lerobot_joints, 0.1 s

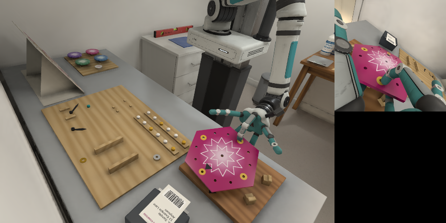R joints -69 57 106 73 -70 91, 473 452 932, 97 2 -25, -5 -95 -30, 158, tips 0 -125 122, -16 3 117, 69 95 129, -27 30 152, -45 -11 149. Torso joints 741. Base. Camera 975 635 1378, -56 -57 -60, -75 65 8
{"j1.pos": -69.1, "j2.pos": 56.7, "j3.pos": 105.8, "j4.pos": 72.9, "j5.pos": -69.9, "j6.pos": 90.8, "grip.pos": 100, "thumb_x.pos": 0.0, "thumb_y.pos": -125.3, "thumb_z.pos": 122.1, "index_x.pos": -15.8, "index_y.pos": 3.2, "index_z.pos": 116.8, "middle_x.pos": 69.5, "middle_y.pos": 95.4, "middle_z.pos": 129.2, "ring_x.pos": -26.9, "ring_y.pos": 30.1, "ring_z.pos": 151.9, "little_x.pos": -44.6, "little_y.pos": -10.6, "little_z.pos": 149.3, "t1.pos": 741.5, "forward.pos": 0.0, "left.pos": 0.0, "turn_left.pos": 0.0}

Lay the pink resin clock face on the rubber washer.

{"j1.pos": -72.7, "j2.pos": 57.9, "j3.pos": 102.9, "j4.pos": 76.4, "j5.pos": -70.6, "j6.pos": 89.0, "grip.pos": 100, "thumb_x.pos": 0.0, "thumb_y.pos": -125.4, "thumb_z.pos": 122.1, "index_x.pos": -19.5, "index_y.pos": 4.4, "index_z.pos": 112.5, "middle_x.pos": 69.1, "middle_y.pos": 94.8, "middle_z.pos": 129.6, "ring_x.pos": -17.5, "ring_y.pos": 25.7, "ring_z.pos": 150.4, "little_x.pos": -37.7, "little_y.pos": -11.5, "little_z.pos": 148.2, "t1.pos": 741.6, "forward.pos": -0.1, "left.pos": 0.1, "turn_left.pos": 0.0}
